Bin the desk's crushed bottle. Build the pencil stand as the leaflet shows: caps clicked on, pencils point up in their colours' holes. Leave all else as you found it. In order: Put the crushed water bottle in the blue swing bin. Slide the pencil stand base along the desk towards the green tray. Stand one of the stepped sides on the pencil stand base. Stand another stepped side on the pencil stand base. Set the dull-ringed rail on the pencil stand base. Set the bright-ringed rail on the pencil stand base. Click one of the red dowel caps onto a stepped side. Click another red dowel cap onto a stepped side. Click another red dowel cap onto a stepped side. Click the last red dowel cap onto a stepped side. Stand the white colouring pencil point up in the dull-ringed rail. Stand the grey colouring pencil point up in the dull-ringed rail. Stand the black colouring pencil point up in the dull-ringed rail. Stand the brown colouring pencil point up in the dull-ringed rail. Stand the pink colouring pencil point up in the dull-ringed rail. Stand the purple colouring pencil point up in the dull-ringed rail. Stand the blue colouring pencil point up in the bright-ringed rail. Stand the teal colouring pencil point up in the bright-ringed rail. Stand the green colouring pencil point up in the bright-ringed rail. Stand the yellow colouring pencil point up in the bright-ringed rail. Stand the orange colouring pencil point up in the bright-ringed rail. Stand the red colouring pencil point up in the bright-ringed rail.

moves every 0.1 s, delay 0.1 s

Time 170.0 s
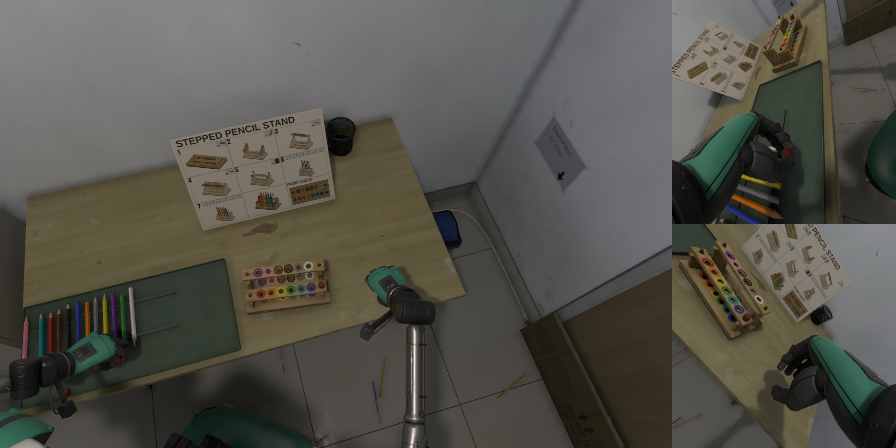C565 R531760326509599507450499587024t515527624i521566625m504566626r487567622l472569610e533721222 L376776293500600500434500425008t515465624i524442625m506442625r490458556l478458551e304675245

L558490533
L557491532
L557491532
L558491532501501500500
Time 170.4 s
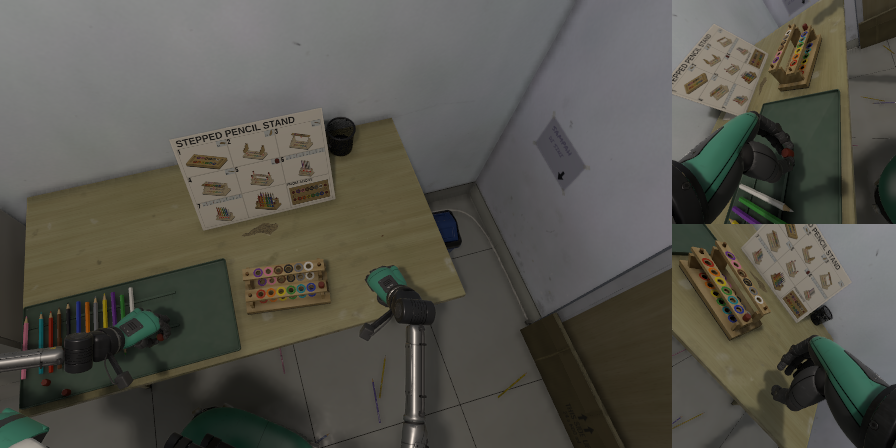C565 R531760327509599507450499587024t515527624i521566625m504566626r487567622l472569610e533721222 L401772306500600500437500422008t515465624i524442625m506442625r490457556l478458551e313688269

L558490532501504500500e540516552
L558490532500509500500
L558490533500514500500
L558491532500519499500
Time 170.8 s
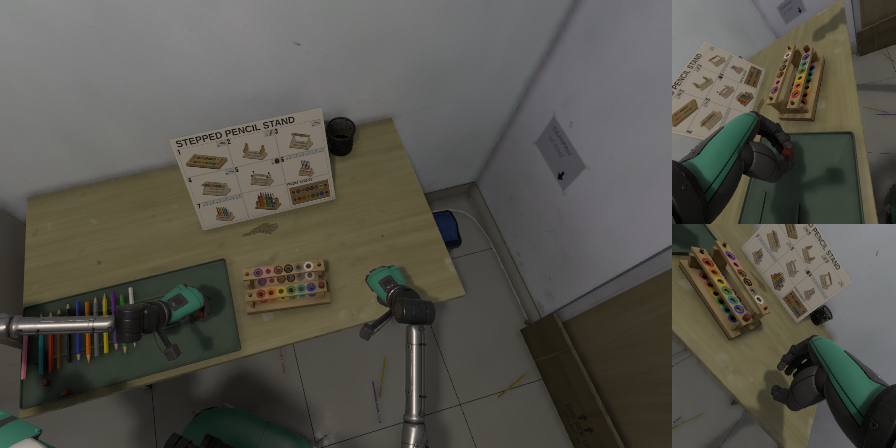C565 R531760327509599507450499587024t515527624i521566625m504566626r487567622l472569610e533721222 L422769318499600500432500426008t515465624i524442625m506442625r490457556l478458551e326692285

L556492531501522499500
L542500523501519499500
L525509514501512499500
L510513506501506499500e513502506
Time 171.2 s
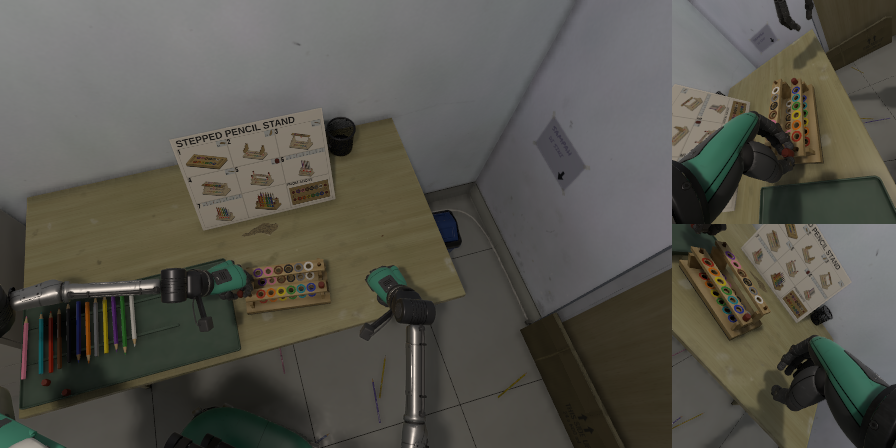C565 R531760327509599507450499587024t515527624i521566625m504566626r487567622l472569610e533721222 L446767330499600500414500450008t515465624i524442625m506442625r490457556l478458551e347694299

L502511502
L499507500
hold
L500501500
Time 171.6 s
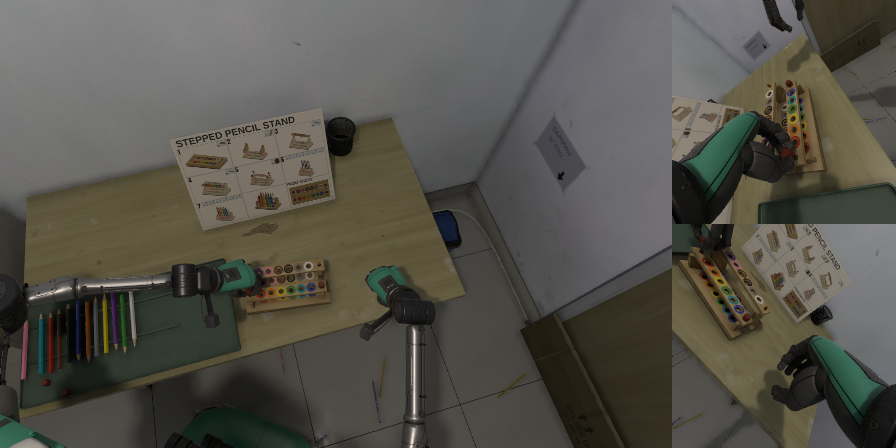C565 R531760327509599507450499587024t515527624i521566625m504566626r487567622l472569610e533721222 L448771332500600501412500453008t515465624i524442625m506442625r490457556l478458551e348694299

hold
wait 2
L499503500
L498506500
L499508500
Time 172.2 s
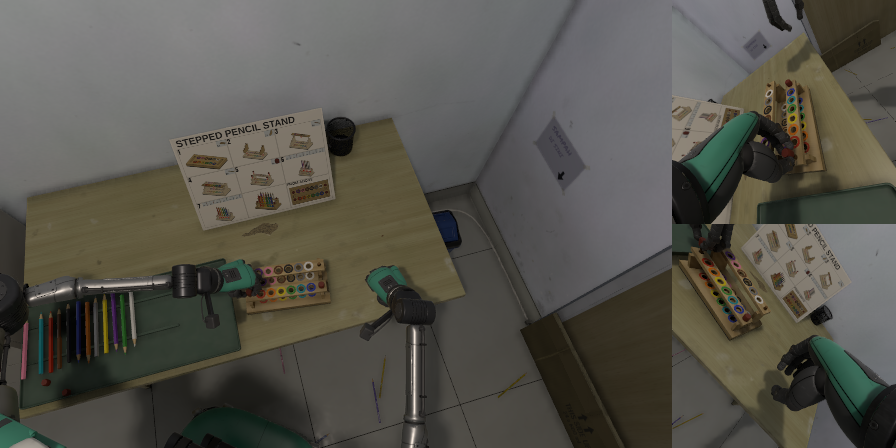C565 R531760327509599507450499587024t515527624i521566625m504566626r487567622l472569610e533721222 L448772332500600501412501452008t515465624i524442625m506442625r490457556l478458551e348695299

L499507500
L500504500
L499502500
hold
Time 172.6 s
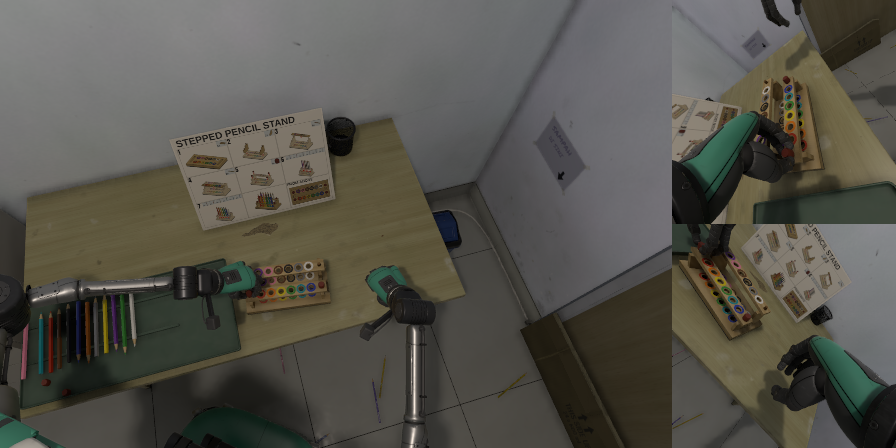C565 R531760327509599507450499587024t515527624i521566625m504566626r487567622l472569610e533721222 L448774332500600501412501452008t515465624i524442625m506442625r490457556l478458551e349696299

hold
L500500500
hold
Lt500492498i499505499m500504498
